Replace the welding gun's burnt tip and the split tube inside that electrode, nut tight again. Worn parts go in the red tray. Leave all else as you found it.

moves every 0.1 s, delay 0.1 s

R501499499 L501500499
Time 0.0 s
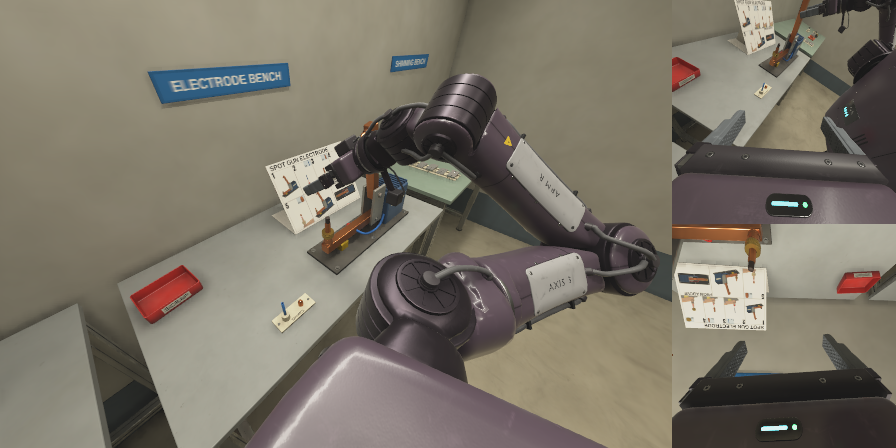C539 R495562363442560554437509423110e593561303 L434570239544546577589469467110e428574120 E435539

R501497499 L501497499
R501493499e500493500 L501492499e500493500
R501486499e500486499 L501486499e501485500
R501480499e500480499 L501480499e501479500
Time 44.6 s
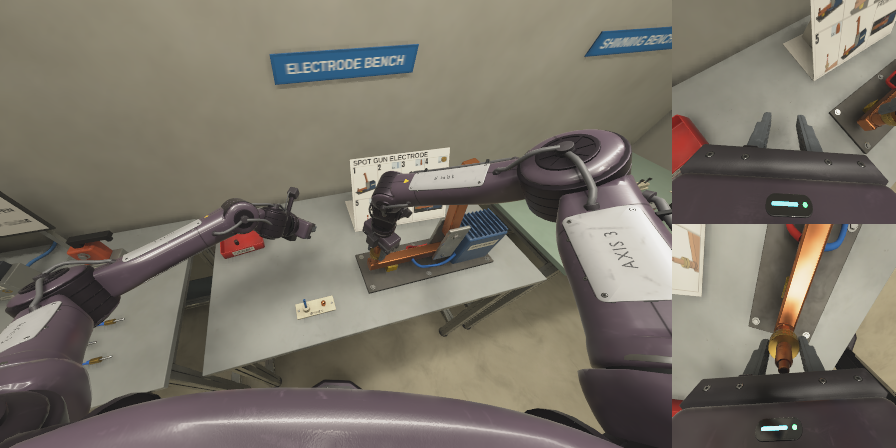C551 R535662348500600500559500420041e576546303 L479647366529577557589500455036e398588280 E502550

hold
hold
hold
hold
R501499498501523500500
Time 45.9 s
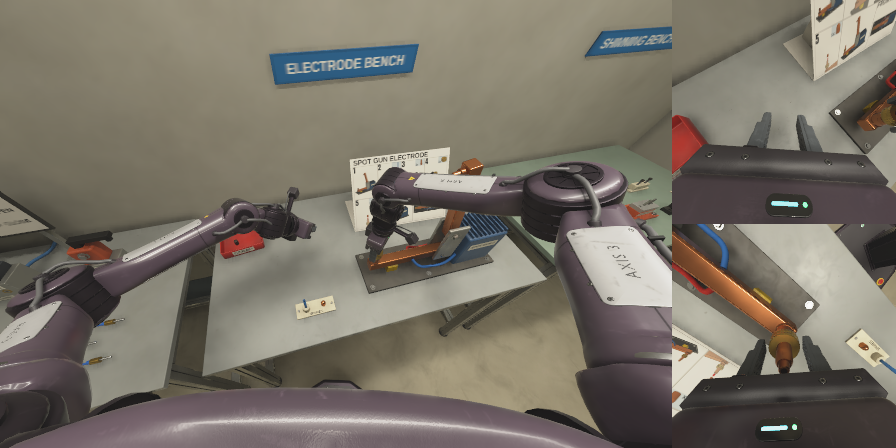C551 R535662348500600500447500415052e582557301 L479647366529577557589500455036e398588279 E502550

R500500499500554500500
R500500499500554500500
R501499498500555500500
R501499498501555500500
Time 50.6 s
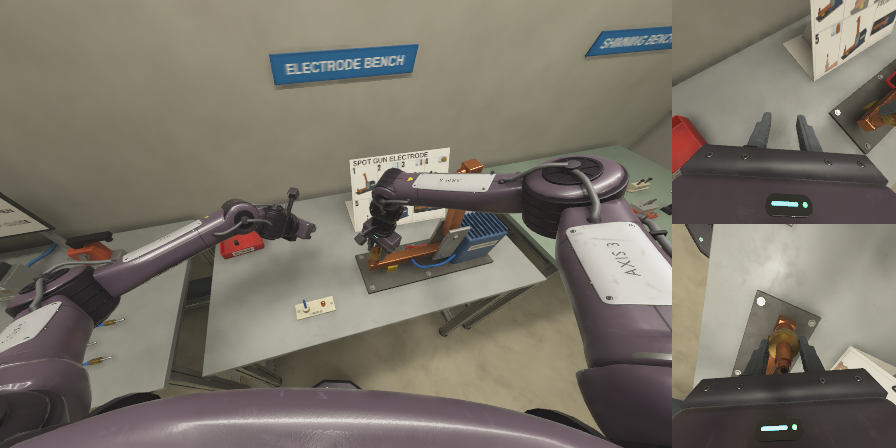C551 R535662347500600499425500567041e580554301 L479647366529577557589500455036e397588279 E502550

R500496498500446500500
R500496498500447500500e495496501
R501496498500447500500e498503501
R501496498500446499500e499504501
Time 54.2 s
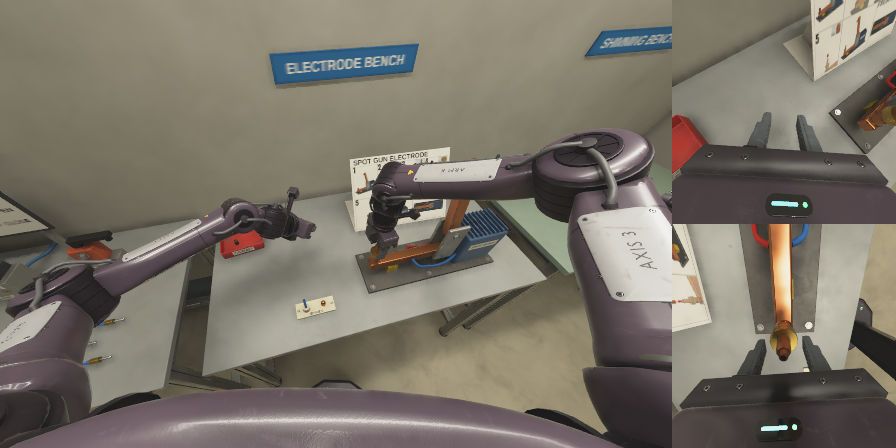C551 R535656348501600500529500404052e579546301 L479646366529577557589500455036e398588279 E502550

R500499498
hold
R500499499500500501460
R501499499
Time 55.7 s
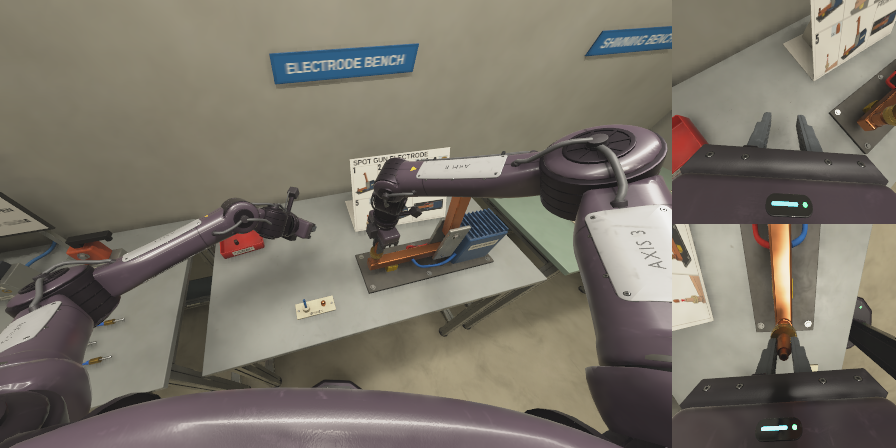C551 R535654348500600500529500404019e580544301 L479646366529577557589500455036e398588279 E502550

R501497499500492499500
R501497499500486500500
R501496498500482500500
R501494499501483500500
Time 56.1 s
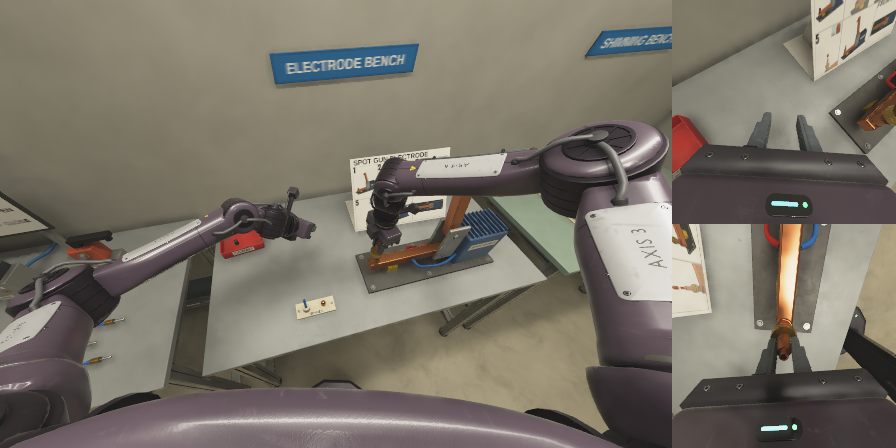C551 R535653348500600500543500410019e579543301 L479646366529577557589500455036e398588279 E502550

R501492498500490500500
R501489498 L502499498
R501483499 L508498496500502500500
R500477499 L517496493500504500500
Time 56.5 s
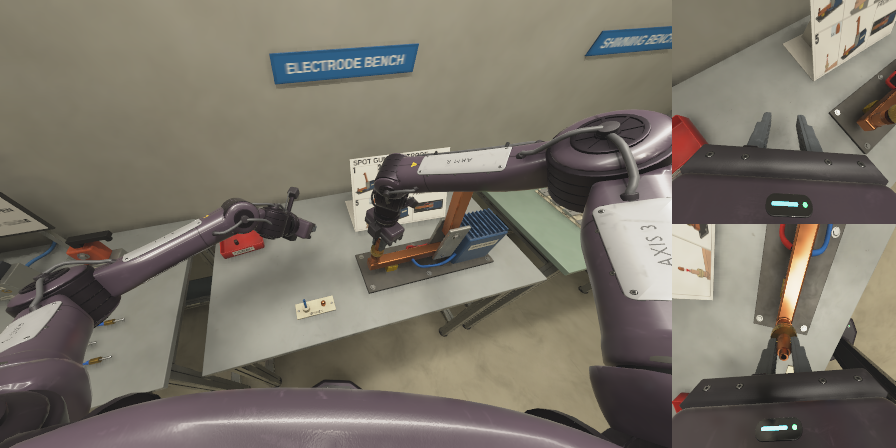C551 R535650348500600500554500416019e579540301 L480646366529577557589500454036e398588279 E502550

R500471498 L529494489500506500500
R501471496 L541492484500509500500
R506474493 L549491482501511500500
R512479487500501500500 L552491481500511500500
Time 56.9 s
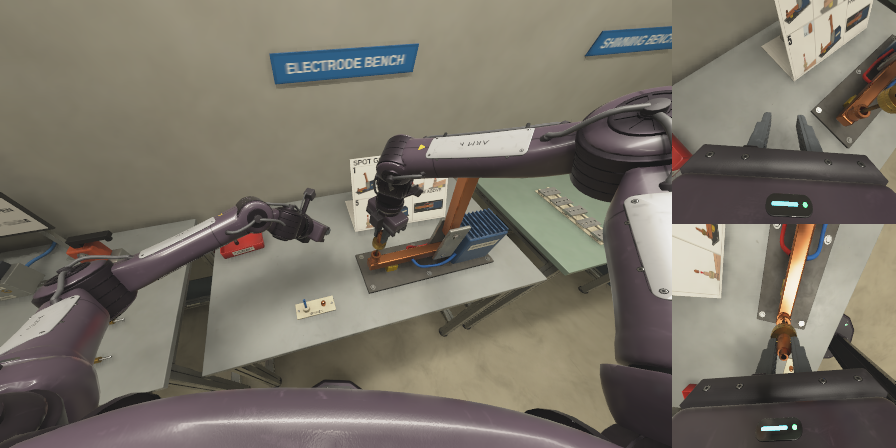C551 R535638347500600500554500416019e581534298 L494644361536577554583500445036e402590283 E502550

R521487479500502500500 L552491481500511500500
R530493471500503500500 L552490481500512500500
R534497465500504500500 L552491481500512500500
R535498464500504500500 L550492481500511500500
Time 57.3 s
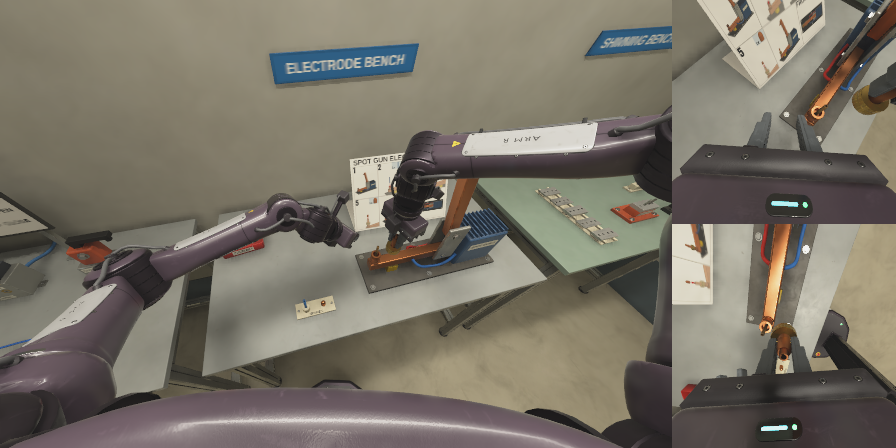C551 R545633337500600500551500414019e592529292 L517640353545577546572500431036e413592290 E502550

R533499465500504500500 L542497484500509500500
R529499468500503500500e533510476 L533502490500507500500
R520499477500502500500 L522509497500504500500
R512499486499502500500 L512515501500502500500
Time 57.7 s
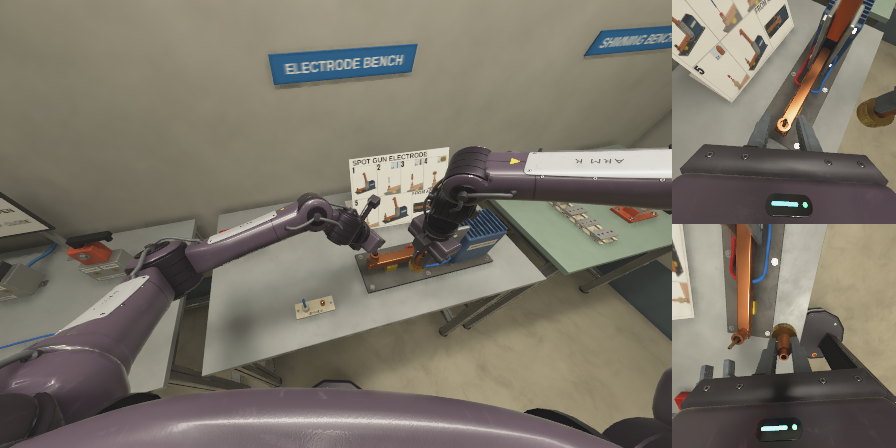C551 R557634325500600501547501412019e608531281 L532640349549577541564500423036e425592295 E502550

R504498493 L504514503
R499498497500500499500 L501508502
L499503500
hold
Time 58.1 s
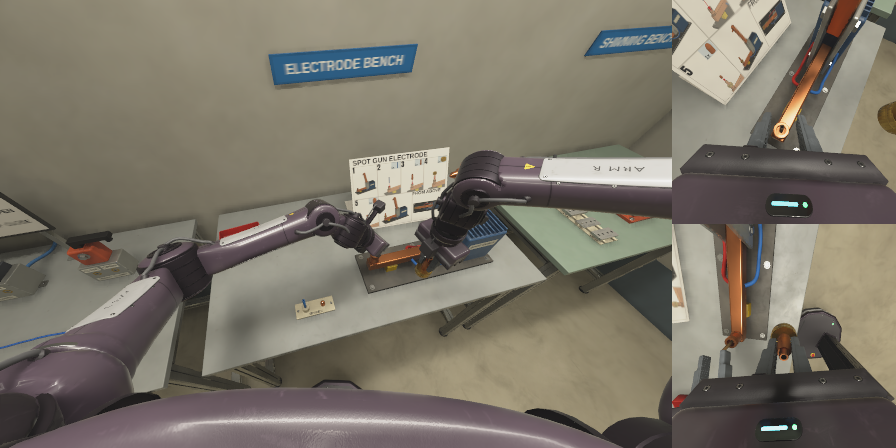C551 R561634321500600500546500411019e612532277 L536646350550577540562500422036e429594295 E502550

hold
hold
hold
hold
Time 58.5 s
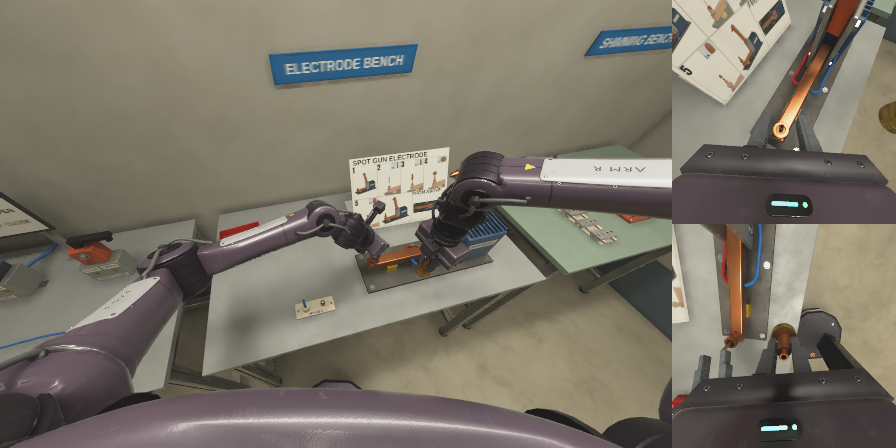C551 R561634321500600500546500411019e612532277 L536646350550577540562500422036e429594295 E502550

hold
hold
R498498499 L498499499
R497498499 L497499499
hold
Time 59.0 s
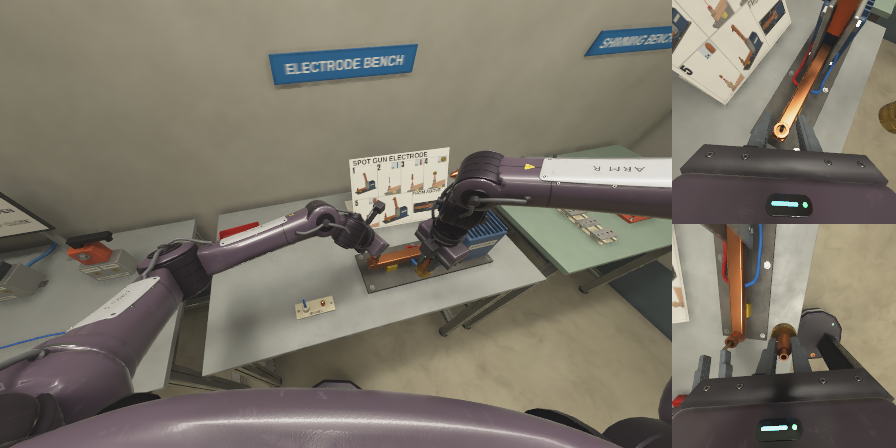C551 R561634321500600500546500411019e612532277 L536646350550577540562500422036e429594295 E502550

hold
hold
L499501498500500499486
L499505498
L498510499
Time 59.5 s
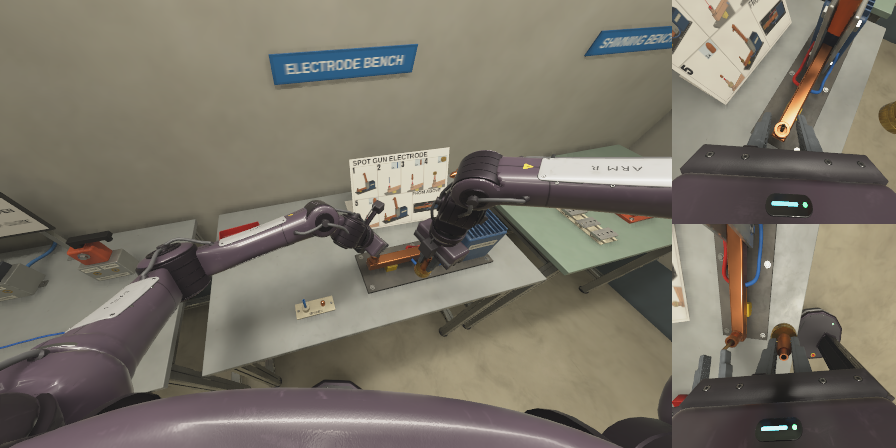C551 R561634321500600500546500411019e611532277 L536646350550577540562500422036e429594295 E502550

L499514499
L500515498
L499514498
L498511499
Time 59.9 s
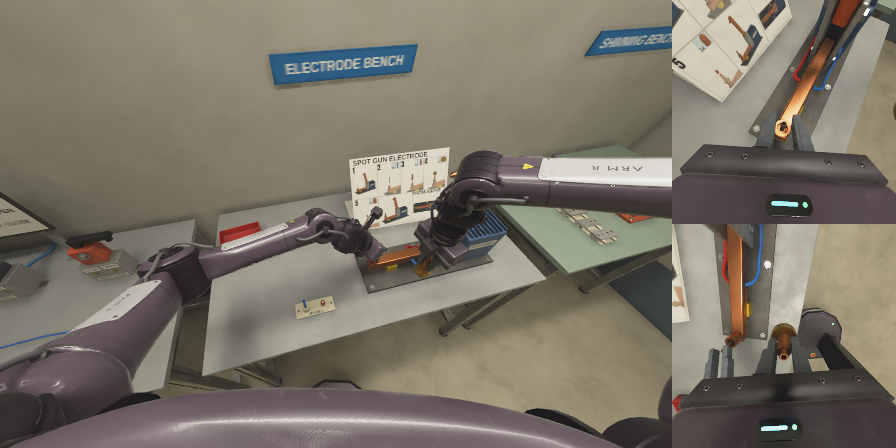C551 R561634321500600500546500411019e611532277 L536652350551577540562499422022e429595294 E502550

L498507499
hold
L499500498
L499499498501500500478
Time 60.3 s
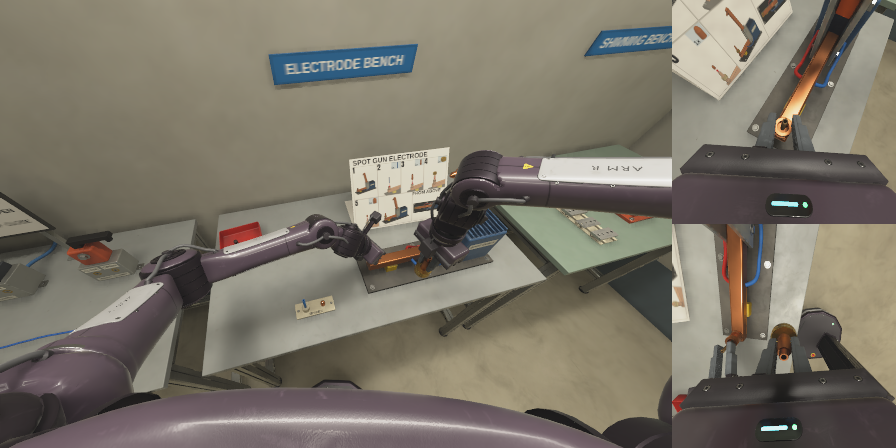C551 R561634321500600500546500411019e611532277 L536656350551577540562500422022e429596293 E502550

hold
L499499499500500500500
hold
L499499499
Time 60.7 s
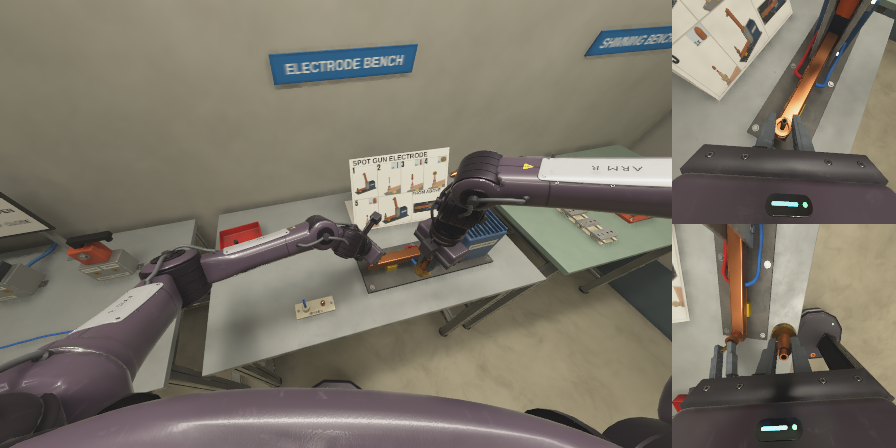C551 R561634321500600500546500411019e611532278 L536656350551576540562500422022e429596293 E502550

hold
hold
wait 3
L498496499
L498491499
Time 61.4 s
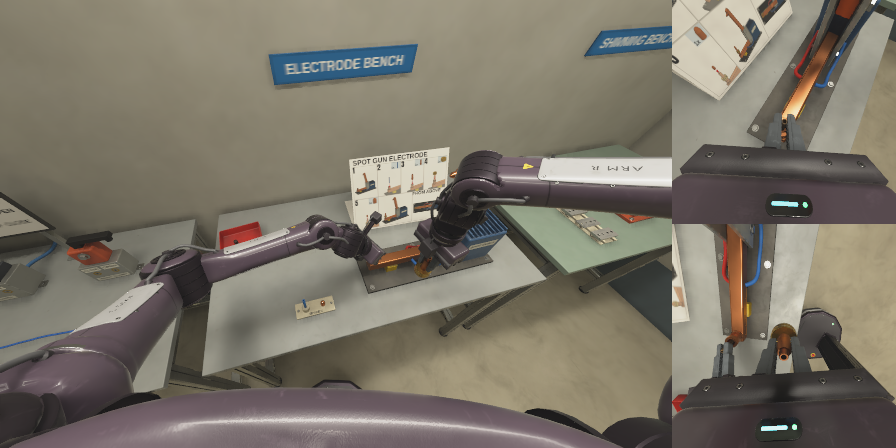C551 R561634321500600500546500411019e611532278 L536656350551576540562500422006e429596293 E502550

L499483499
L499477499
L498474499e501496503
L495475499500499500500
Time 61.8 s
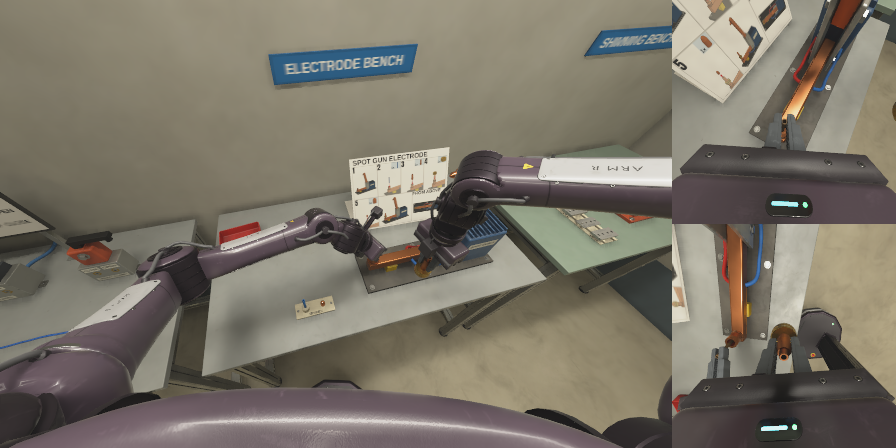C551 R561634321500600500546500411019e611532277 L536651350551576540562500422006e428595294 E502550

L485482502501497500500
L474489507502495499500
L461497512503493498500
L451502514504491498500
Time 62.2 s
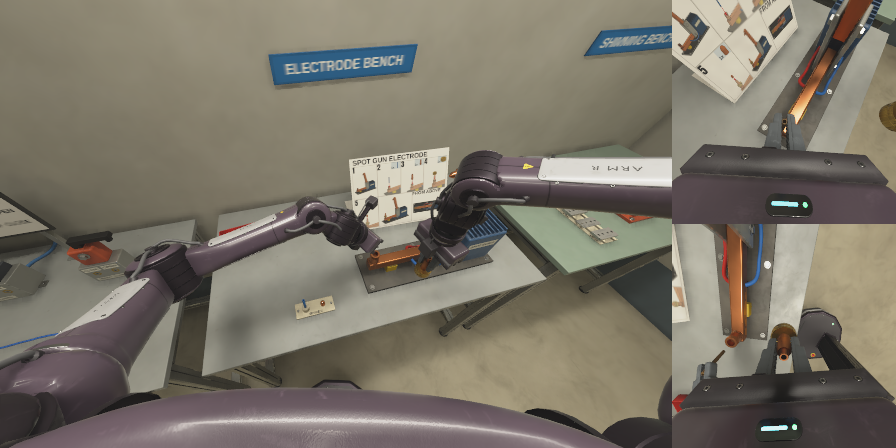C551 R560634321500600500546500411019e611532278 L530642352549576544566501425006e423593294 E502550

L447505515504490498500
L447505515504489498500
L447506515504489498500
L447506515504490498500
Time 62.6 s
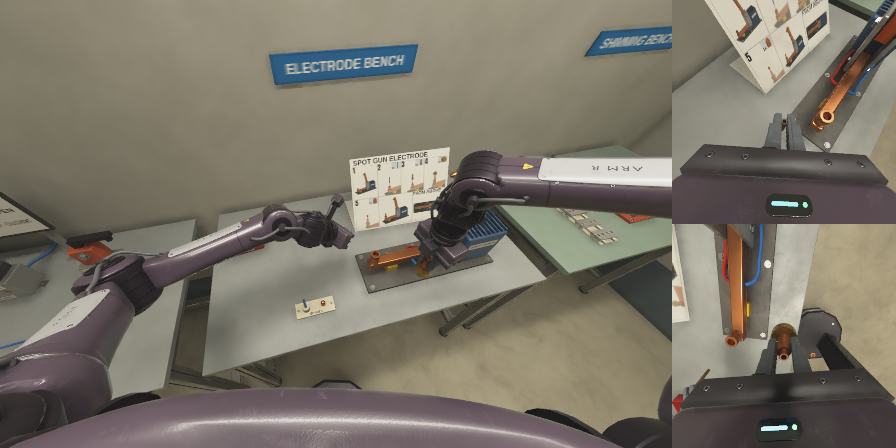C551 R561634321500600500546500411019e612532277 L511643358545572553575502434006e408592286 E502550

L447505515504490498500
L447505515504489498500
L447506515504489498500
L447506515504489498500
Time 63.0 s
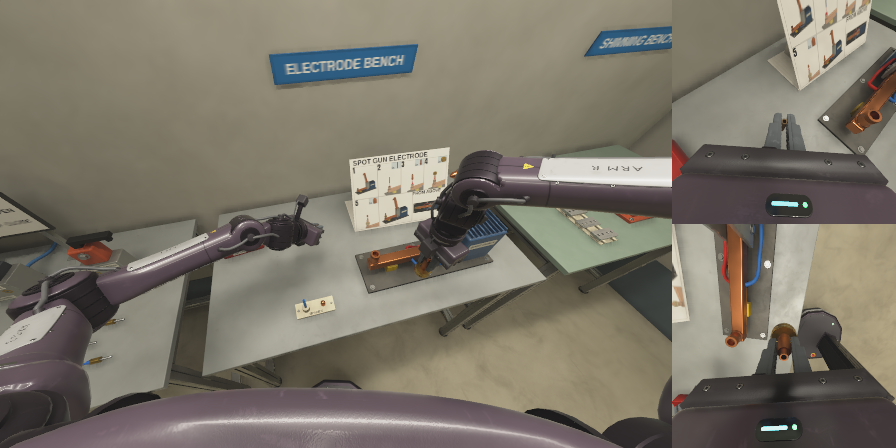C551 R561634321500600500546500411019e612532278 L485646366536567565586503449006e396589277 E502550

L447505515505490498500
L447505515505490498500
L446505515504489498500
L447505514504489499500
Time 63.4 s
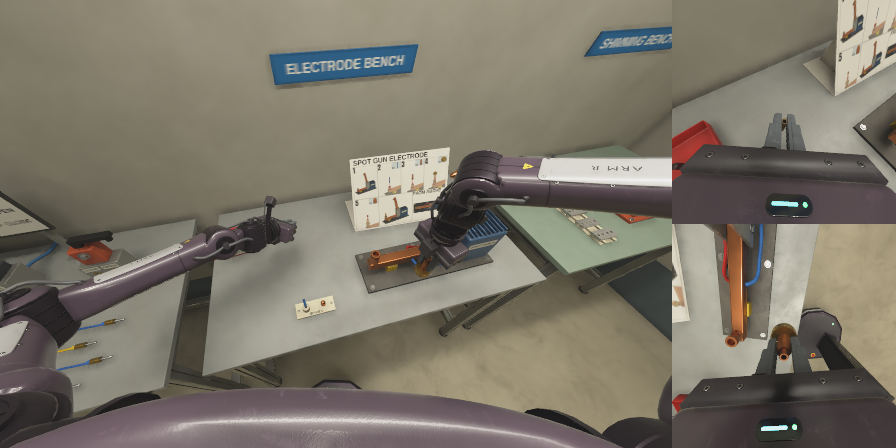C551 R561634321500600500546500411019e612532278 L465649372529562573592504461006e388587269 E502550

L447505514504489499500
L447506514504489498500
L447505514504490498500
L447506514504490498500
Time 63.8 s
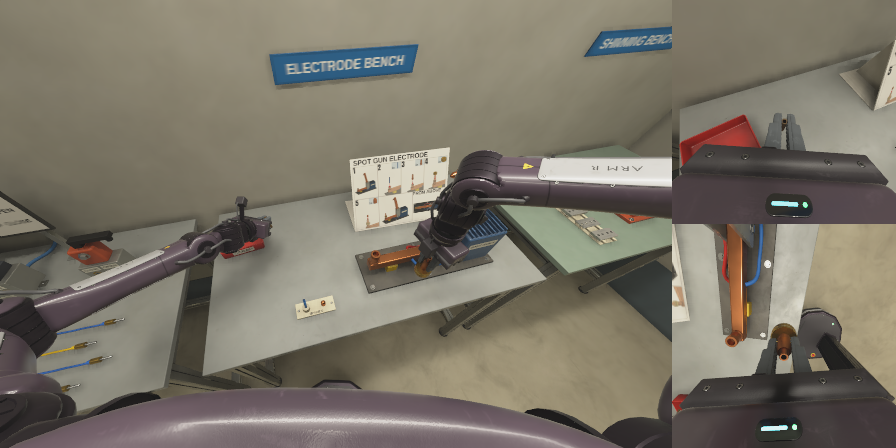C551 R561634322500600500546500411019e612532278 L438652380516556581598502479006e385585265 E502550

L449506514504490498500
L453508512504490499500
L464513509503492499500
L476517505502495499500
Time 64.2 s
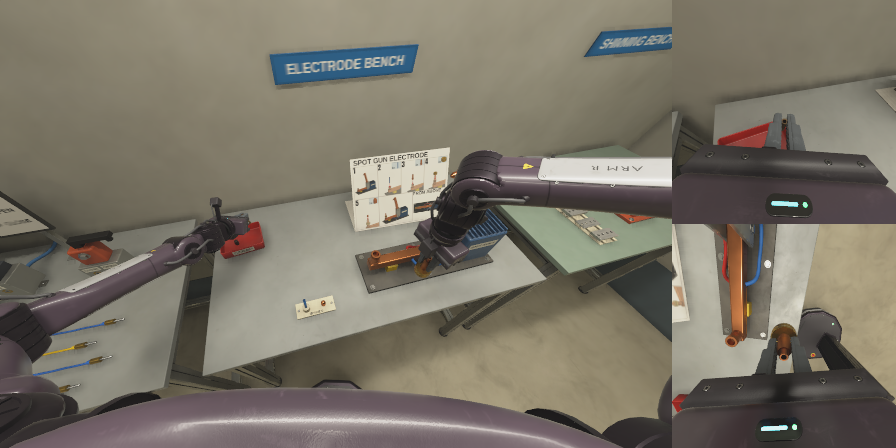C551 R561634322500600500546500411019e612532278 L416655387505551586600501494006e385586263 E502550

L488515502501497500500
L497512499
L501506498
hold
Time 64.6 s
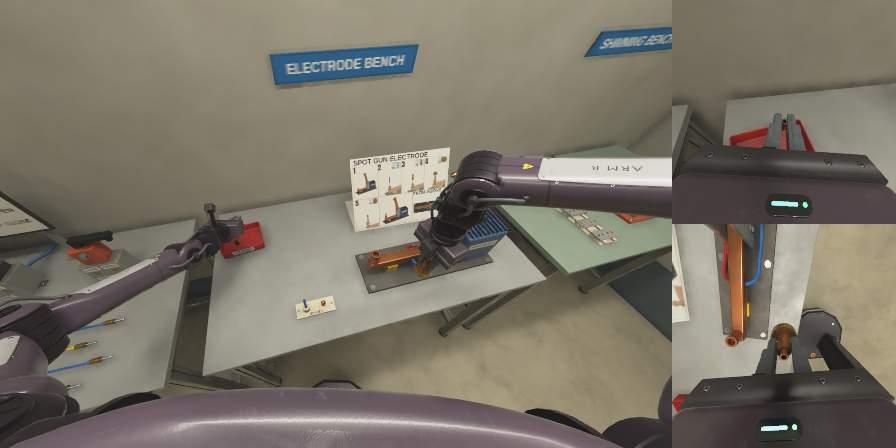C551 R561634321500600500546500411019e612532278 L409662389501550587600500499006e387589265 E502550

hold
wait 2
L501498499
L502498499
hold
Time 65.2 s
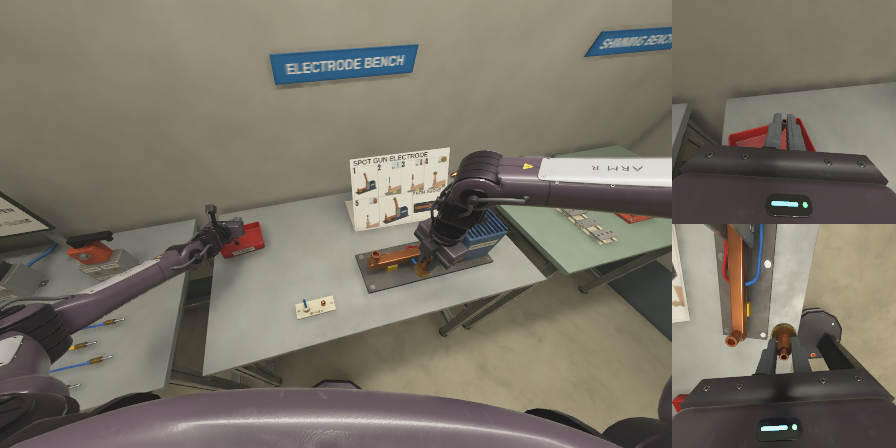C551 R561634321500600500546500411019e612532278 L409663389501550587600500499006e388590265 E502550

hold
hold
L500502499
L500506499
L501512499
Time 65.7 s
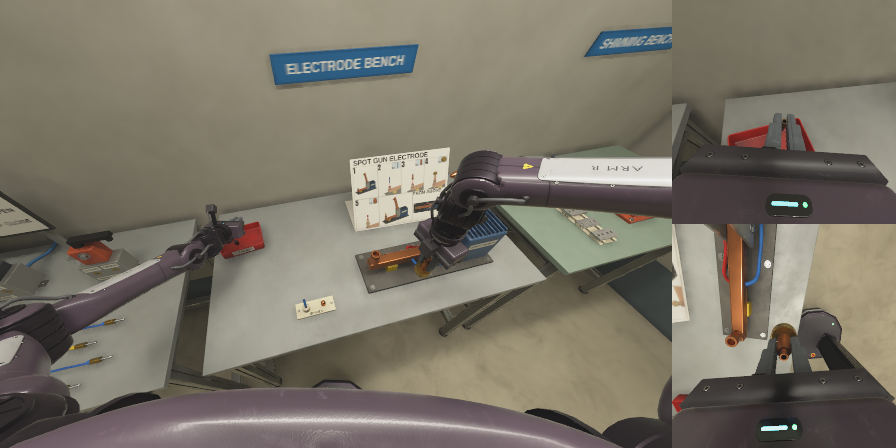C551 R561634321500600500546500411019e612532278 L409663389501550587600500499006e388590265 E502550

L501516499
L501519499
L500519499
L501516498
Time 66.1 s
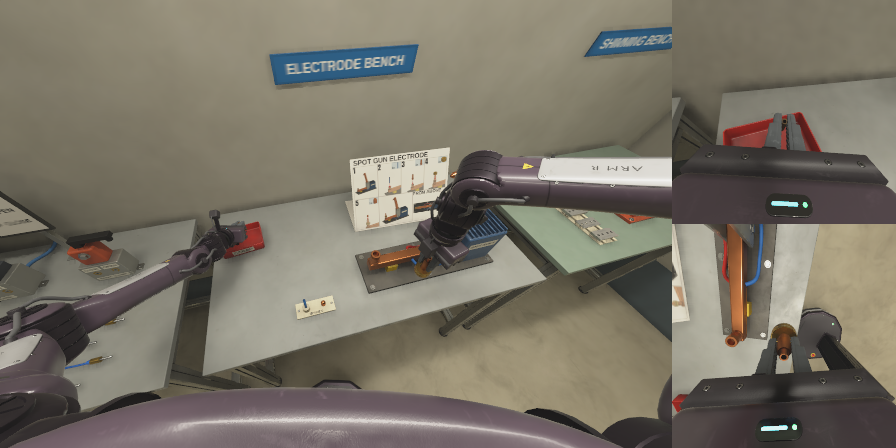C551 R561634321500600500546500411019e612532278 L409670389501550587600500499006e391594267 E502550

L501511498
L500506499
L500503499500500500526
hold
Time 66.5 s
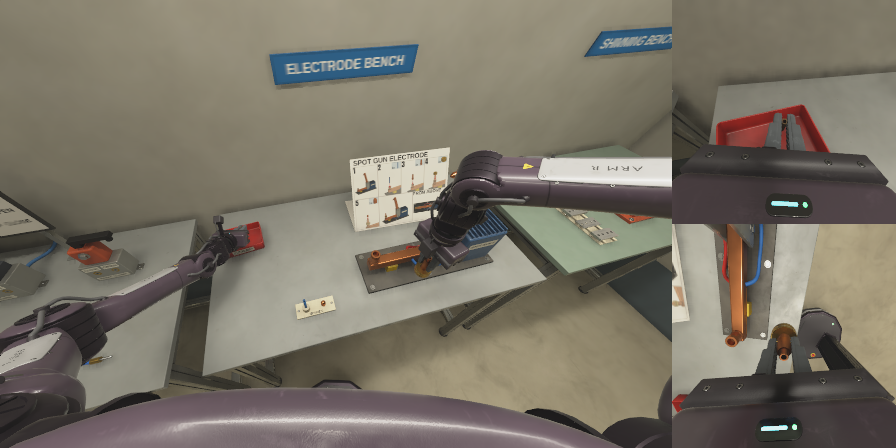C551 R561634321500600500546500411019e612532278 L410676389501550587600500499006e394597268 E502550

hold
L500499498
hold
hold
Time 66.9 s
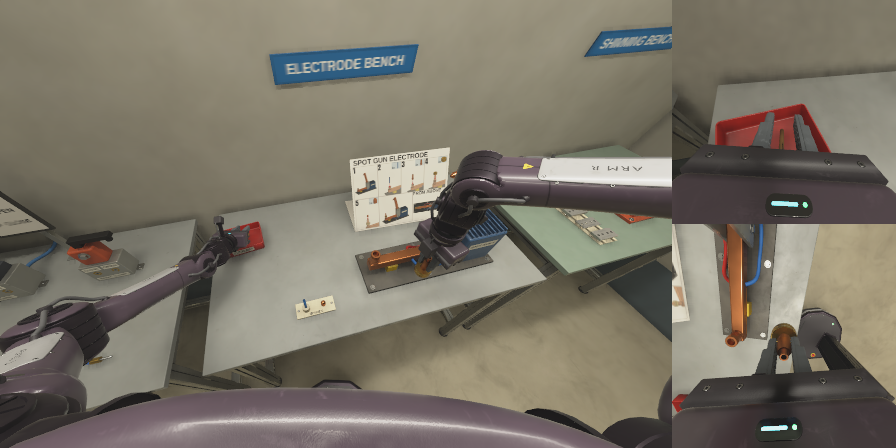C551 R561634321500600500546500411019e612532278 L409677389501550587600500499032e395597268 E502550

hold
hold
L501491498
L503484496500501500500
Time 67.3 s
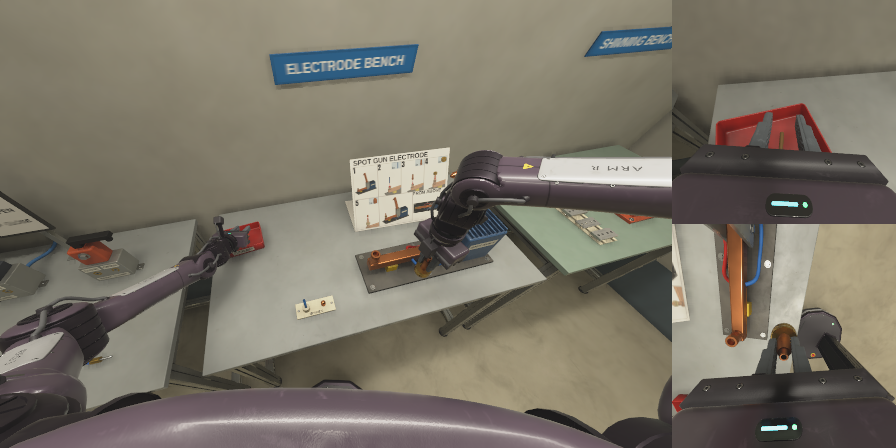C551 R561634321500600500546500411019e612532278 L409677389501550587600500499032e395597268 E502550

L509478489499504501500
L518476480498507501500
L528482469497511502500
L535489461496513502500
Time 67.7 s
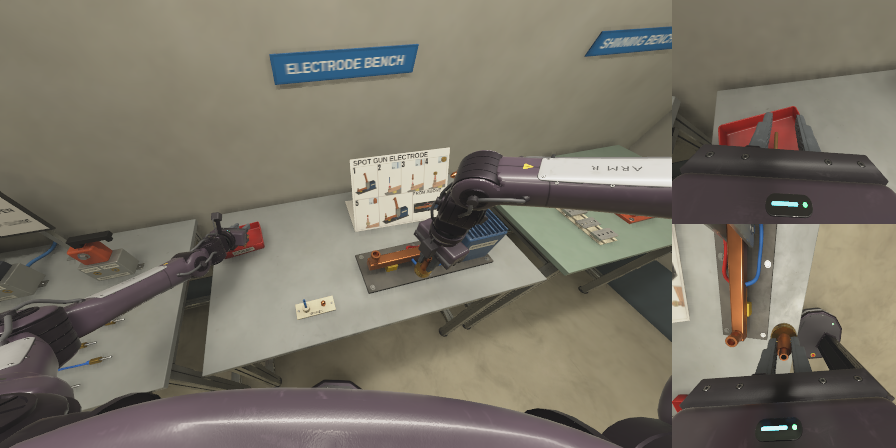C551 R561634321500600500546500411019e612532277 L412669386504551586600501495032e388591264 E502550

L539492457495515502500
L540492457495515503500
L540494457494516503500
L539493457495516503500
